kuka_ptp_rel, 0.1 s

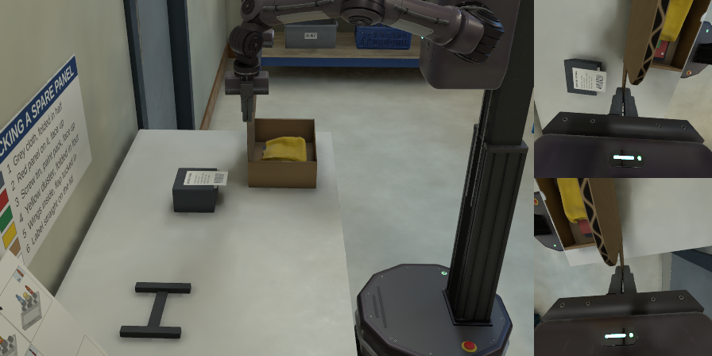R joints 114 23 -130 67 -67 34 -133, 618 -214 1042, 1 5 -100, 100 -7 1, 2. L joints 112 16 -127 64 -68 34 -128, 620 156 1041, 1 -6 -100, -100 -6 0, 2. Torso joints 781. Base. Camera 514 1660 1714, 3 -87 -50, -100 -3 0

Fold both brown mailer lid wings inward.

R: PTP_REL {A1 -0.01, A2 1.40, A3 1.50, A4 2.03, A5 -0.61, A6 -2.02, A7 5.02}
R: GRIP(0.0)
L: PTP_REL {A1 -0.07, A2 1.42, A3 1.63, A4 2.18, A5 -0.61, A6 -2.14, A7 5.25}
L: GRIP(0.0)
